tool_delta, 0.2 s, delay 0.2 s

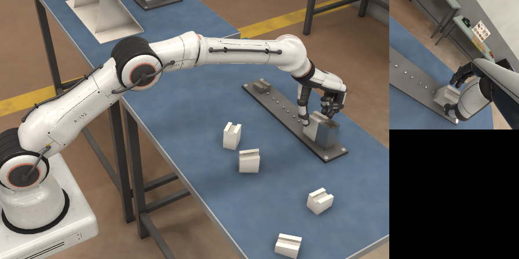R 367 964 1168, 8 99 -12, 86 -1 50, 60, tips 21 25 177, 34 107 178, 9 107 178, -14 57 91, -30 55 83. Base. Camera 1050, 0 66 75, 100 0 0

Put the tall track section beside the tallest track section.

R513457457503500518501t500499500i500500500m500500500r500500503l500500501 B500500500
